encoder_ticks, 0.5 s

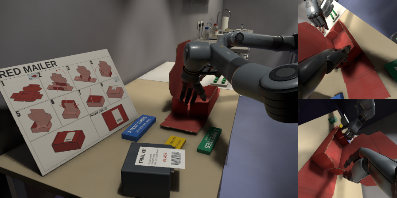R joints 14 62 -20 116 80 -48 -52, 568 -219 99, 43 5 -90, 22 96 16, 2, tips 15 34 123, 25 61 125, 6 44 68, -13 42 61. L joints 45 47 -53 109 63 -69 -25, 552 79 64, 17 25 -95, -14 96 23, 0, tips 67 -95 79, 27 -81 105, 6 -85 111, -16 -79 105. Torso joints 688. Base. Camera 354 867 404, 39 -85 -36, -91 -41 -1
2208,2753,1821,3369,2963,1497,1451,2,15,34,123,25,61,125,6,44,68,-13,42,61,2561,2581,1449,3283,2768,1262,1762,0,67,-95,79,27,-81,105,6,-85,111,-16,-79,105,688,0,0,2048

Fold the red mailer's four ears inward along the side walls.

2339,2671,1927,2902,3388,1078,1085,17,17,24,124,26,70,125,6,44,74,-13,41,66,2566,2573,1438,3267,2765,1254,1763,0,67,-96,79,27,-81,105,6,-89,114,-16,-79,105,687,0,0,2048
